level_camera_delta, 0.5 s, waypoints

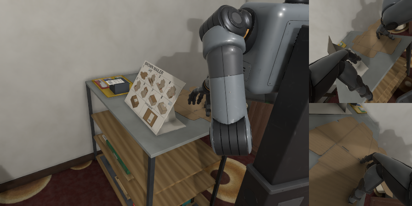R 399 608 1127, 12 99 0, -53 7 85, 71, tips 17 -13 122, 29 106 123, 6 44 75, -13 40 67. L 245 455 851, 0 100 0, 27 0 -96, 96, tips 17 13 122, 29 -106 123, 6 -107 125, -18 -107 121. Base. Camera 1447, 2 46 89, 100 -5 0

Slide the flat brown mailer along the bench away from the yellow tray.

R505458493497500498495t500500500i500494503m500500500r500500500 L500500500 B500500500
